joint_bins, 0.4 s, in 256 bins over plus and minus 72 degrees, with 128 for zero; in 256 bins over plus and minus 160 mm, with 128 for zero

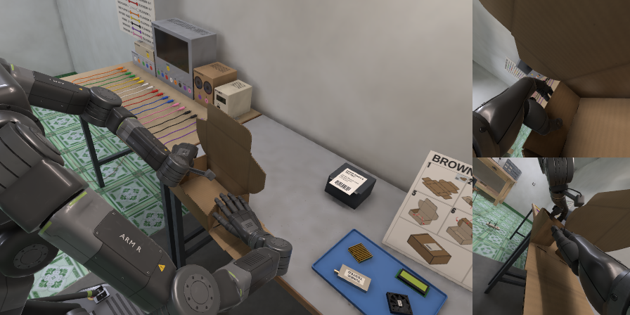R joints 26 47 -44 62 137 -65 -111, 429 -250 798, 15 52 -84, 18 82 54, 30, tips 55 104 75, 27 144 96, 5 153 102, -17 144 97, -39 123 85. L joints 59 -5 -101 72 9 -114 114, 478 15 862, 29 38 -88, -71 -53 -46, 49, tips 16 -14 124, 23 -81 125, 6 -76 125, -10 -42 61, -22 -40 55. Torso joints 365. Base. Camera -13 -678 1555, 57 55 -61, 72 -69 6

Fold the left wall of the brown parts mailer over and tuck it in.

128 128 128 128 128 128 128 76 128 128 128 127 127 127 128 128 128 128 128 128 128 128 128 124 128 128 128 111 126 119 202 128 134 127 128 128 128 128 126 128 128 128 129 128 127 131 127 128 128 128
